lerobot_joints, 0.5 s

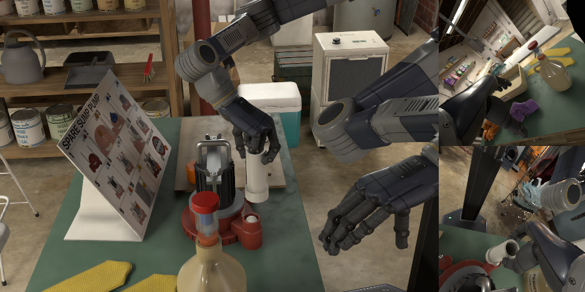R joints 5 70 -77 55 103 -95 -98, 443 31 221, -1 0 -100, -84 54 1, 34, tips 15 20 124, 24 70 125, 6 69 125, -10 43 56, -22 42 51. L joints -3 51 79 121 0 -114 -81, 389 428 311, 26 8 -96, -96 1 -26, 96, tips 15 12 123, 21 -106 124, 4 -106 125, -13 -107 122, -28 -104 102. Torso joints 730. Base. Camera 670 916 789, -14 -85 -51, -98 19 -5
{"right_j1.pos": 5.0, "right_j2.pos": 70.2, "right_j3.pos": -76.6, "right_j4.pos": 55.2, "right_j5.pos": 103.3, "right_j6.pos": -95.1, "right_j7.pos": -97.6, "right_grip.pos": 36, "right_thumb_x.pos": 15.4, "right_thumb_y.pos": 20.3, "right_thumb_z.pos": 124.3, "right_index_x.pos": 23.5, "right_index_y.pos": 70.4, "right_index_z.pos": 125.4, "right_middle_x.pos": 5.6, "right_middle_y.pos": 69.1, "right_middle_z.pos": 125.1, "right_ring_x.pos": -10.0, "right_ring_y.pos": 43.1, "right_ring_z.pos": 55.9, "right_little_x.pos": -21.9, "right_little_y.pos": 42.0, "right_little_z.pos": 50.7, "left_j1.pos": -3.3, "left_j2.pos": 51.2, "left_j3.pos": 79.1, "left_j4.pos": 120.5, "left_j5.pos": 0.1, "left_j6.pos": -114.4, "left_j7.pos": -80.6, "left_grip.pos": 100, "left_thumb_x.pos": 15.1, "left_thumb_y.pos": 12.0, "left_thumb_z.pos": 123.1, "left_index_x.pos": 21.1, "left_index_y.pos": -105.7, "left_index_z.pos": 124.2, "left_middle_x.pos": 4.0, "left_middle_y.pos": -106.2, "left_middle_z.pos": 125.3, "left_ring_x.pos": -12.5, "left_ring_y.pos": -106.9, "left_ring_z.pos": 121.5, "left_little_x.pos": -28.1, "left_little_y.pos": -104.4, "left_little_z.pos": 102.2, "t1.pos": 729.8, "forward.pos": 0.0, "left.pos": 0.0, "turn_left.pos": 0.0}

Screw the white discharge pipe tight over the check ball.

{"right_j1.pos": -5.4, "right_j2.pos": 71.0, "right_j3.pos": -76.0, "right_j4.pos": 39.4, "right_j5.pos": 102.7, "right_j6.pos": -95.0, "right_j7.pos": -107.5, "right_grip.pos": 21, "right_thumb_x.pos": 16.0, "right_thumb_y.pos": 42.4, "right_thumb_z.pos": 119.2, "right_index_x.pos": 22.3, "right_index_y.pos": 60.1, "right_index_z.pos": 122.7, "right_middle_x.pos": 5.6, "right_middle_y.pos": 59.0, "right_middle_z.pos": 121.5, "right_ring_x.pos": -10.3, "right_ring_y.pos": 42.6, "right_ring_z.pos": 56.1, "right_little_x.pos": -21.2, "right_little_y.pos": 41.2, "right_little_z.pos": 51.3, "left_j1.pos": -3.2, "left_j2.pos": 51.3, "left_j3.pos": 79.0, "left_j4.pos": 120.5, "left_j5.pos": 0.1, "left_j6.pos": -114.6, "left_j7.pos": -80.5, "left_grip.pos": 100, "left_thumb_x.pos": 15.1, "left_thumb_y.pos": 12.0, "left_thumb_z.pos": 123.1, "left_index_x.pos": 21.1, "left_index_y.pos": -105.7, "left_index_z.pos": 124.2, "left_middle_x.pos": 4.0, "left_middle_y.pos": -106.2, "left_middle_z.pos": 125.3, "left_ring_x.pos": -12.5, "left_ring_y.pos": -106.9, "left_ring_z.pos": 121.5, "left_little_x.pos": -28.1, "left_little_y.pos": -104.4, "left_little_z.pos": 102.2, "t1.pos": 729.5, "forward.pos": -0.1, "left.pos": 0.0, "turn_left.pos": 0.0}
